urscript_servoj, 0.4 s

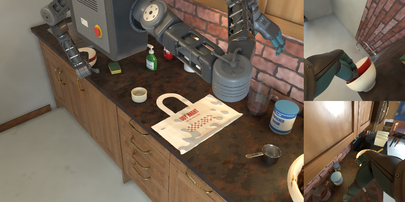R joints -44 76 58 143 54 -99 125, 406 -429 537, 47 18 -87, 17 -98 -12, 96, tips 15 -12 123, 21 106 124, 4 106 125, -13 107 122. L joints -27 58 -51 81 -45 -94 156, 149 623 87, 30 68 -67, -36 -57 -74, 0, tips 16 -42 124, 22 -54 126, 5 -54 125, -12 -58 121. Torso joints 688. Base. Camera -556 -956 1049, 49 62 -61, 78 -63 -1
servoj([-0.7695, 1.3287, 1.0146, 2.4947, 0.9341, -1.7332, 2.1849]) # right
rq_move(0) # right
set_thumb([0.015, -0.012, 0.123]) # right
set_index([0.021, 0.106, 0.124]) # right
set_middle([0.004, 0.106, 0.125]) # right
set_ring([-0.013, 0.107, 0.122]) # right
servoj([-0.4680, 1.0093, -0.8923, 1.4206, -0.7919, -1.6342, 2.7279]) # left
rq_move(255) # left
set_thumb([0.016, -0.042, 0.124]) # left
set_index([0.022, -0.054, 0.126]) # left
set_middle([0.005, -0.054, 0.125]) # left
set_ring([-0.012, -0.058, 0.121]) # left
set_torso([0.688])
set_base([0.000, 0.000, 0.0000])

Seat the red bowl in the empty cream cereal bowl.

servoj([-0.4721, 1.0117, -0.8920, 1.4301, -0.7934, -1.6432, 2.7262]) # left
rq_move(254) # left
set_thumb([0.016, -0.073, 0.108]) # left
set_index([0.019, -0.029, 0.113]) # left
set_middle([0.005, -0.042, 0.117]) # left
set_ring([-0.012, -0.055, 0.120]) # left
